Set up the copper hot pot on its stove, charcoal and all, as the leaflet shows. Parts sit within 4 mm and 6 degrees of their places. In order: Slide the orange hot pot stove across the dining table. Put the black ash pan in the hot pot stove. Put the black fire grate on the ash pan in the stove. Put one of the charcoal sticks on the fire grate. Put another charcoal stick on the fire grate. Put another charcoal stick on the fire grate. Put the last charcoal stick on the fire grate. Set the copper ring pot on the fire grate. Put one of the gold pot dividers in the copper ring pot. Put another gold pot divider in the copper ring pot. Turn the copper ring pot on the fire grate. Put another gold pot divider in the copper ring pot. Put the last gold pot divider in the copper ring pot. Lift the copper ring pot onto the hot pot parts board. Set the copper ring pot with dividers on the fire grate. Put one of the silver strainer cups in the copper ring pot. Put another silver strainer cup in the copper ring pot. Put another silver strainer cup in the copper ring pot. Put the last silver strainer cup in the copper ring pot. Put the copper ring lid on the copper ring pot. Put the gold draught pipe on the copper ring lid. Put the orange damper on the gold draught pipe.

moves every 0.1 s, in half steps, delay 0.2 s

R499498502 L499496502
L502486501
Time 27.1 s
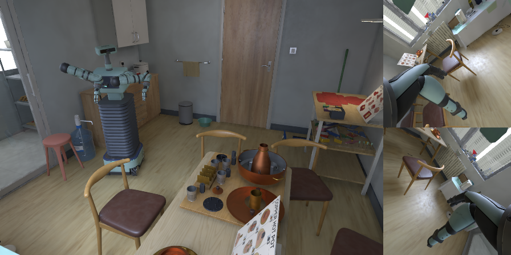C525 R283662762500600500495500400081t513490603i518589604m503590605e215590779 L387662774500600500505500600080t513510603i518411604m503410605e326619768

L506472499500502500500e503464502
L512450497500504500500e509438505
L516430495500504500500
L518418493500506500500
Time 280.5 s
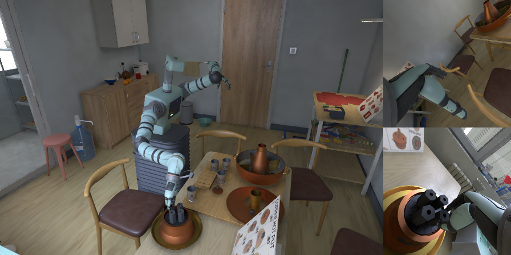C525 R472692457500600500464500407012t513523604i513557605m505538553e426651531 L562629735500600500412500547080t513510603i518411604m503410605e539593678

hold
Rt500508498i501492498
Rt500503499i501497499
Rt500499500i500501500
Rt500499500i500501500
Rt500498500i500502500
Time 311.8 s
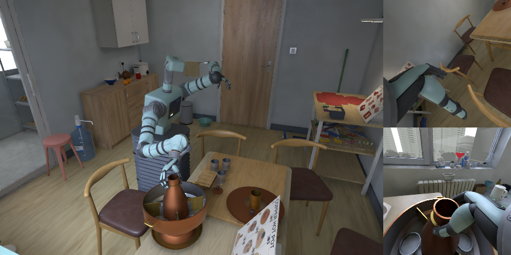C525 R476661457531577444413498450047t513509604i517568605m504570605e429662535 L563630735500600500412500547080t513510603i518411604m503410605e539593678

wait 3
R498492503
R498490503
R499488502
R499484502500498500500
R499482502
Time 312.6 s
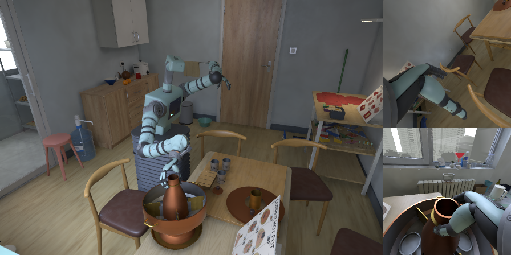C525 R476661457531577444413498450047t513509604i517568605m504570605e430661535 L563629734500600500412500547080t513510603i518411604m503410605e539593678

R499480502501500498500
R500480503502500501500
R500478503502500501500
R498476503502500501500
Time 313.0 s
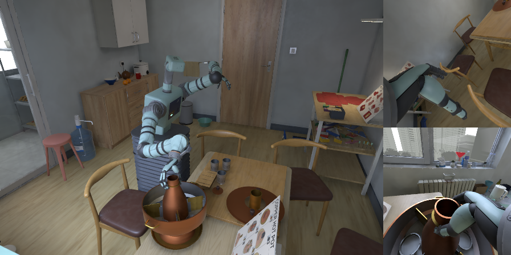C525 R476661455531578446414499450047t510510604i517568605m503570605e431660534 L563629734500600501412500547080t513510603i518411604m503410605e540593678

R498476503502500501500
R499478502502500501500
R500480500502500501500
R500482500503500502500
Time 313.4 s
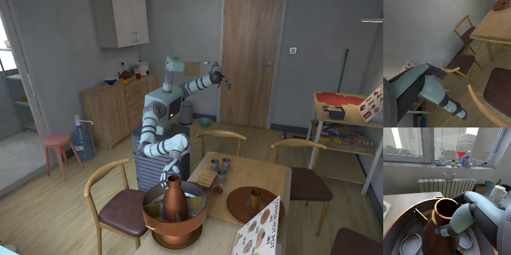C525 R476659454530579447414500450047t509510604i517568605m503571605e433658533 L562629734500600500412500547080t513510603i518411604m503410605e540593679

R499472504
R499472504502500501500
R498478503
R498484503502500501500
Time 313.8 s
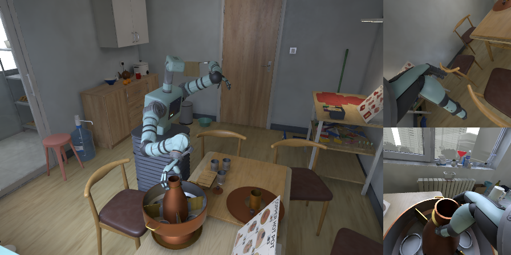C525 R477658452529581449413500450047t509510604i517568605m504571605e435656533 L563629734500600501412500547080t513510603i518411604m503410605e540593679

R499484504
hold
R497482508500498500500
hold
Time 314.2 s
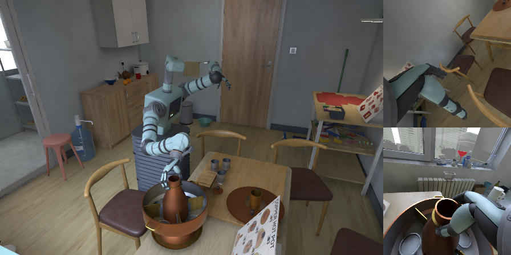C525 R477658451529582450413500450047t509510604i517568605m504571605e436655532 L563629734500600501412500547080t513510603i518411604m503410605e540593679

R495484509500500500500
R497484510
hold
hold
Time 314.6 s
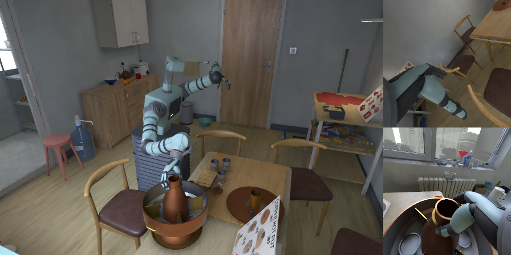C525 R477658451529582451414500449047t509510604i517568605m504571605e436655532 L562629734500600501412500547080t513510603i518411604m503410605e540593679

hold
hold
hold
R496480512
